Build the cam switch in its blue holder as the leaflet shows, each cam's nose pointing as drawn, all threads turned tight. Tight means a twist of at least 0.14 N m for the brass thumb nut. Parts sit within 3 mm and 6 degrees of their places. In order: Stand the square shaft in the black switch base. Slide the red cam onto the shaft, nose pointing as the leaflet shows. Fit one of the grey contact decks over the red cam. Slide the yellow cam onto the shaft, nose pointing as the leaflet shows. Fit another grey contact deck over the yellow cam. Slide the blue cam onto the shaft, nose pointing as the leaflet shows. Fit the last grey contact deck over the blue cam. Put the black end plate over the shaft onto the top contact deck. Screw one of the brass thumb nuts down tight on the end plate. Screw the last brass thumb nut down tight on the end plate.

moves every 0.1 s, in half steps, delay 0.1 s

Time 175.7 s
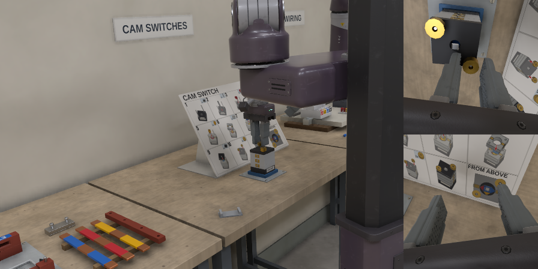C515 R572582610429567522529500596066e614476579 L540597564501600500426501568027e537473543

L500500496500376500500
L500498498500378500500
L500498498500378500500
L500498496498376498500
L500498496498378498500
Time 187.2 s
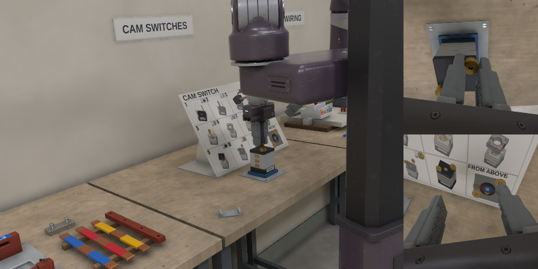C515 R572582610429567522529500596066e614476580 L540597563501600499585500553018e537473542

hold
L500498496500522500500
L500498496500538500500
L500498498500530500500
hold
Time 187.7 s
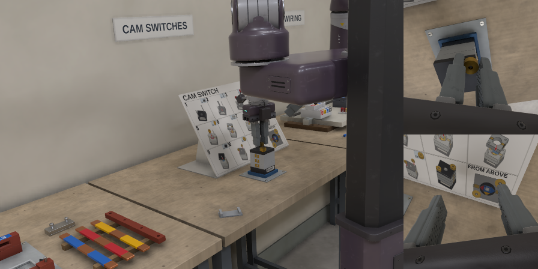C515 R572582610429567522529500596066e614476580 L540597563501600499593499537019e537473542

hold
L500498498502500500510
L500498498502500500508
hold
L498500496
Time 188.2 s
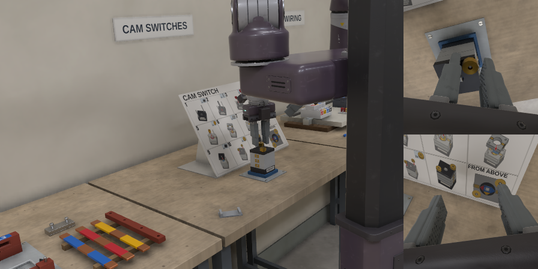C515 R572582610429567522529500596066e614476580 L540597564501600500593499536027e537473542

L498498496
L498492496
L500484496
L500468498
L500448498500500500533
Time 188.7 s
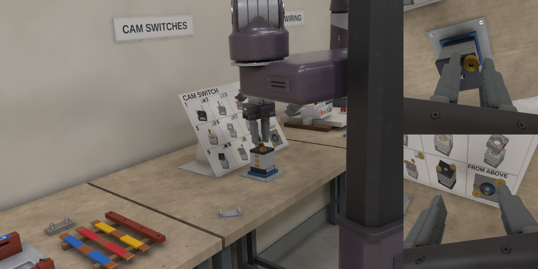C515 R572582610429567522529500596066e614476580 L540594563501600500593499536027e537470540

L498426496
L498410496
L498400496
L500398496
L500404496
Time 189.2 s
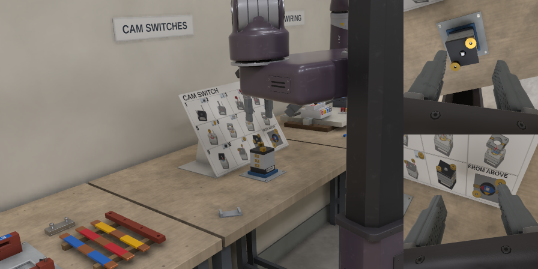C515 R572582610429567522529500596066e614476580 L540574563501600501593499536060e536455533

L498420496
L498440496
L498460498
L498480498
hold
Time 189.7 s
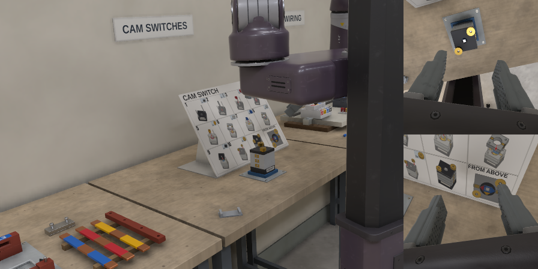C515 R572582610429567522529500596066e614476580 L540558563501600500593499536060e535442524

L500498498
hold
hold
hold
hold
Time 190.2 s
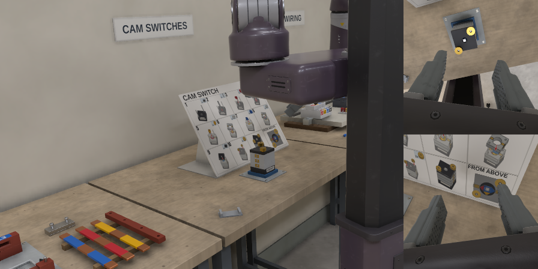C515 R572582610429567522529500596066e614476580 L540557563501600500593499536060e535442524

hold
hold
hold
hold
hold
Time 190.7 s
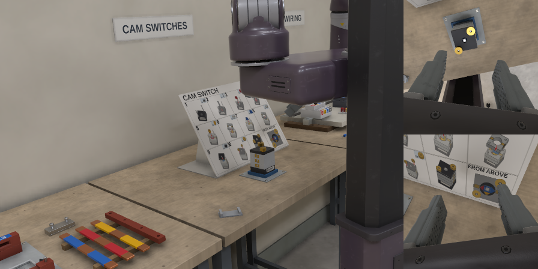C515 R572582610429567522529500596066e614476580 L540557563501600500593499536060e535442524

done
